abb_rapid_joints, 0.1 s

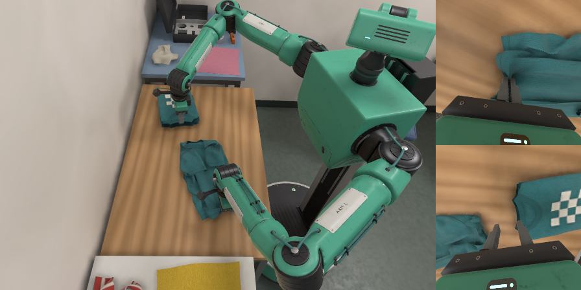R joints 101 55 -117 104 -91 74 48, 570 -342 98, 1 -7 -100, -1 -100 7, 38. L joints 86 30 -110 111 78 -71 84, 483 87 18, 0 0 -100, -1 -100 0, 4. Torso joints 627. Base. Camera 684 582 999, -20 -62 -76, -97 25 5
T_ROB_R: MoveAbsJ [101.3,55.4,-116.9,104.2,-91.4,73.8,48.3], vmax, fine, tool0;
T_ROB_R: g_MoveTo 38.4;
T_ROB_L: MoveAbsJ [86.0,29.6,-110.5,111.3,78.0,-70.6,83.9], vmax, fine, tool0;
T_ROB_L: g_MoveTo 3.6;
Set_torso [626.9];
Set_base [0.0,0.0,0.0];

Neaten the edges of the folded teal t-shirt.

T_ROB_L: MoveAbsJ [85.8,29.8,-110.6,111.2,77.8,-70.4,83.6], vmax, fine, tool0;
T_ROB_L: g_MoveTo 18.6;
